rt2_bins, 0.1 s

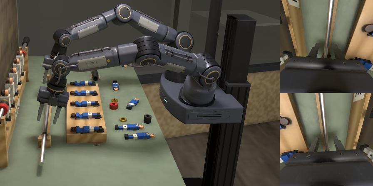R 705 -73 71, 25 0 -97, 97 0 25, 50. L 708 307 70, 26 -1 -97, -97 0 -26, 50. Base. Camera 638 1759 779, -18 -91 -38, -98 17 6

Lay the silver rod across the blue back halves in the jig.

0 128 127 126 128 128 128 140 128 128 125 128 128 128 140 128 128 128
